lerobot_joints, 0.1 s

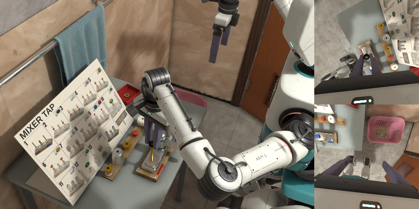R joints 128 25 -91 92 125 -103 71, 389 -86 269, 0 0 -100, 0 -100 0, 128. L joints 110 63 -90 98 101 -106 -67, 444 354 152, 1 0 -100, 97 -23 0, 24. Torso joints 196. Camera 167 950 942, 30 -66 -69, -89 -45 4
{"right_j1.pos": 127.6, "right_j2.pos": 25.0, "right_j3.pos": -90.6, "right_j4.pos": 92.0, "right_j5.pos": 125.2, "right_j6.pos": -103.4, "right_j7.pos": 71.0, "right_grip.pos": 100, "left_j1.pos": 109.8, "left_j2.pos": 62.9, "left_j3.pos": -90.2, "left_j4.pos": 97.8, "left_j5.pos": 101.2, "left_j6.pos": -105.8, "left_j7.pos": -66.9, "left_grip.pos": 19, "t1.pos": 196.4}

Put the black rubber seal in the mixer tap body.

{"right_j1.pos": 127.6, "right_j2.pos": 25.0, "right_j3.pos": -90.6, "right_j4.pos": 92.0, "right_j5.pos": 125.2, "right_j6.pos": -103.4, "right_j7.pos": 71.0, "right_grip.pos": 100, "left_j1.pos": 109.1, "left_j2.pos": 63.2, "left_j3.pos": -90.3, "left_j4.pos": 98.0, "left_j5.pos": 101.3, "left_j6.pos": -105.0, "left_j7.pos": -64.8, "left_grip.pos": 0, "t1.pos": 196.4}
